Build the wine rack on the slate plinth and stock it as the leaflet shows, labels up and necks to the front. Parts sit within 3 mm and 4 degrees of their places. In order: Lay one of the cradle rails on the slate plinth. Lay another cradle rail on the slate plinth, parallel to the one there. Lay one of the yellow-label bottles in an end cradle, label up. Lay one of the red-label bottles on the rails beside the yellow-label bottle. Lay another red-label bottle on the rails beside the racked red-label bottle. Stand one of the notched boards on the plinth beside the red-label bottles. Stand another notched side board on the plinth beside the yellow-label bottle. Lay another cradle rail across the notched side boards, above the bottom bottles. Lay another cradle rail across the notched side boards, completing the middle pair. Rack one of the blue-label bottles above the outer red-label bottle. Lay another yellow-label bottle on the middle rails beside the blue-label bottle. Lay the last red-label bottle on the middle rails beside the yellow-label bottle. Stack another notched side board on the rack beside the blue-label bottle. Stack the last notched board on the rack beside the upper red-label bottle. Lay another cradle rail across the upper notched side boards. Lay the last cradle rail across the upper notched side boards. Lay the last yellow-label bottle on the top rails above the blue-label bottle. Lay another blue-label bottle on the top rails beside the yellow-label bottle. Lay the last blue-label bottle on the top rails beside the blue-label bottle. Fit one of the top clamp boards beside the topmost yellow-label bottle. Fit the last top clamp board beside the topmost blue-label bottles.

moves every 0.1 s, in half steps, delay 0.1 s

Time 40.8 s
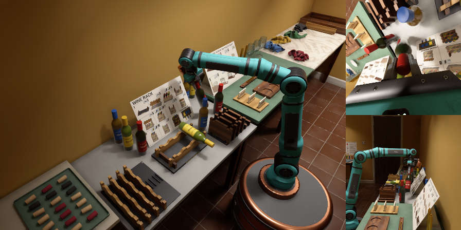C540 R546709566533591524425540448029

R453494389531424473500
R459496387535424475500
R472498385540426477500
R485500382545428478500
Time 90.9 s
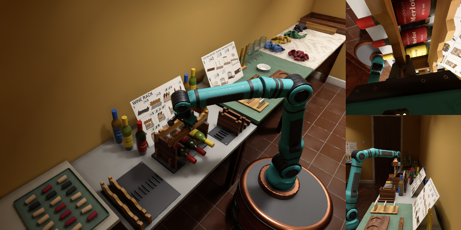C540 R531723489524594524428500569013

hold
R504502501501500499500
R507510502
R507520502
R504526501
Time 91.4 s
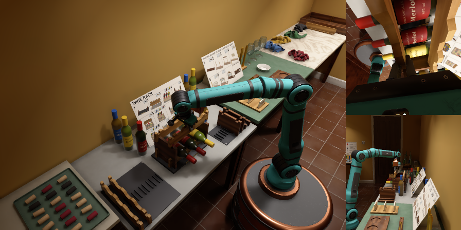C540 R532724489524594525428500569013

R504532501
R503534500
R503536500
R503534500
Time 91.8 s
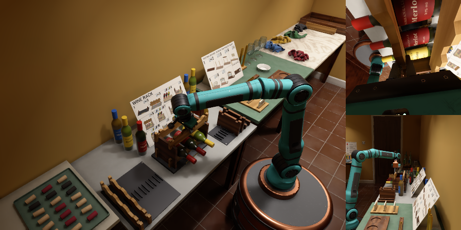C540 R532729489524594525428500569013

R503526500
hold
hold
hold
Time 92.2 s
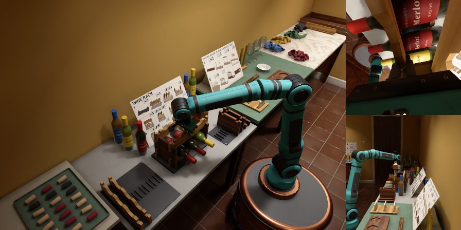C540 R532733489524594525428500569014

hold
R503496500
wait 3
R503498500500500500512
hold
hold
